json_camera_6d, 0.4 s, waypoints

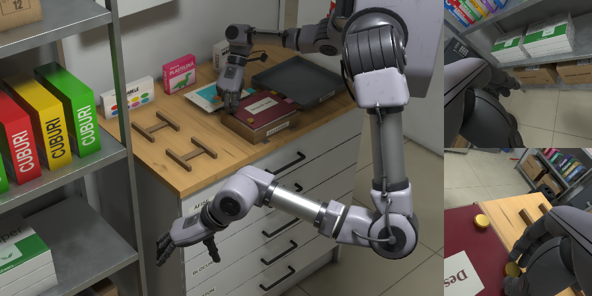R 41 -133 2144, 1 80 60, -37 56 -74, 20, tips 15 28 124, 22 63 125, 5 63 125, -12 43 56, -28 40 50. L -71 237 1467, 0 80 59, 98 11 -15, 96, tips 15 12 123, 26 -105 124, 5 -106 125, -16 -106 122, -40 -102 103. Base. Camera 1239, 0 -81 -59
{"right": {"position": [0.041, -0.133, 2.144], "rotation": [0.927, 0.217, -0.306, -0.375, 0.560, -0.739], "gripper": 0.020, "thumb": [0.015, 0.028, 0.124], "index": [0.022, 0.063, 0.125], "middle": [0.005, 0.063, 0.125], "ring": [-0.012, 0.043, 0.056], "little": [-0.028, 0.040, 0.050]}, "left": {"position": [-0.071, 0.237, 1.467], "rotation": [0.189, -0.583, 0.790, 0.982, 0.108, -0.155], "gripper": 0.096, "thumb": [0.015, 0.012, 0.123], "index": [0.026, -0.105, 0.124], "middle": [0.005, -0.106, 0.125], "ring": [-0.016, -0.106, 0.122], "little": [-0.040, -0.102, 0.103]}, "base": [0.000, 0.000, 0.000]}

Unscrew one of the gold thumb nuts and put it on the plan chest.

{"right": {"position": [0.042, -0.133, 2.145], "rotation": [0.287, 0.569, -0.771, -0.958, 0.177, -0.226], "gripper": 0.030, "thumb": [0.015, 0.025, 0.125], "index": [0.022, 0.069, 0.125], "middle": [0.005, 0.069, 0.125], "ring": [-0.012, 0.040, 0.064], "little": [-0.027, 0.038, 0.057]}, "left": {"position": [-0.071, 0.237, 1.467], "rotation": [0.189, -0.583, 0.791, 0.982, 0.109, -0.154], "gripper": 0.096, "thumb": [0.015, 0.012, 0.123], "index": [0.026, -0.105, 0.124], "middle": [0.005, -0.106, 0.125], "ring": [-0.016, -0.106, 0.122], "little": [-0.040, -0.102, 0.103]}, "base": [0.000, 0.000, 0.000]}
